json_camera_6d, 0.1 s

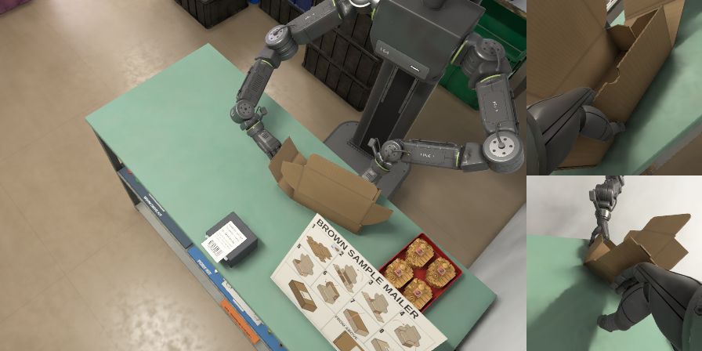R 50 -60 1464, 27 71 65, 66 36 -66, 45, tips 13 9 104, 18 67 105, 4 67 105, -10 67 102, -23 68 92. L 320 45 1439, -2 45 89, 78 -55 30, 0, tips 16 -35 104, 18 -45 105, 4 -40 104, -9 -36 101, -23 -40 91. Base. Camera 2084, 4 -48 -88
{"right": {"position": [0.050, -0.060, 1.464], "rotation": [0.705, -0.608, 0.367, 0.656, 0.360, -0.664], "gripper": 0.045, "thumb": [0.013, 0.009, 0.104], "index": [0.018, 0.067, 0.105], "middle": [0.004, 0.067, 0.105], "ring": [-0.010, 0.067, 0.102], "little": [-0.023, 0.068, 0.092]}, "left": {"position": [0.320, 0.045, 1.439], "rotation": [-0.622, -0.704, 0.342, 0.782, -0.548, 0.296], "gripper": 0.000, "thumb": [0.016, -0.035, 0.104], "index": [0.018, -0.045, 0.105], "middle": [0.004, -0.040, 0.104], "ring": [-0.009, -0.036, 0.101], "little": [-0.023, -0.040, 0.091]}, "base": [0.000, 0.000, 0.000]}

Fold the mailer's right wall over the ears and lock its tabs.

{"right": {"position": [0.089, -0.039, 1.446], "rotation": [0.644, -0.660, 0.388, 0.694, 0.290, -0.659], "gripper": 0.041, "thumb": [0.013, 0.016, 0.104], "index": [0.018, 0.063, 0.105], "middle": [0.003, 0.065, 0.105], "ring": [-0.010, 0.067, 0.102], "little": [-0.023, 0.068, 0.092]}, "left": {"position": [0.320, 0.049, 1.448], "rotation": [-0.622, -0.704, 0.342, 0.783, -0.553, 0.286], "gripper": 0.000, "thumb": [0.019, -0.075, 0.075], "index": [0.016, -0.021, 0.091], "middle": [0.004, -0.029, 0.098], "ring": [-0.009, -0.034, 0.099], "little": [-0.023, -0.040, 0.091]}, "base": [0.000, 0.000, 0.000]}
